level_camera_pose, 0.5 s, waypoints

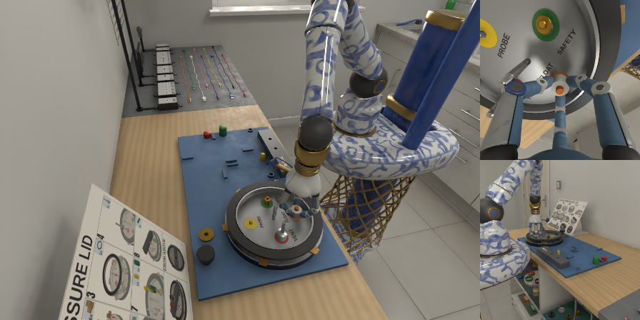R 171 578 479, 0 100 -1, 94 0 34, 24, tips 0 -20 146, 17 10 146, -17 10 146. Base. Camera 639, 2 64 76, 100 -3 0
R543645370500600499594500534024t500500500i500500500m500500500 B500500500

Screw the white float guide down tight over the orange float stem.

R543644370500600500570500428009t500510496i486492493m513490492
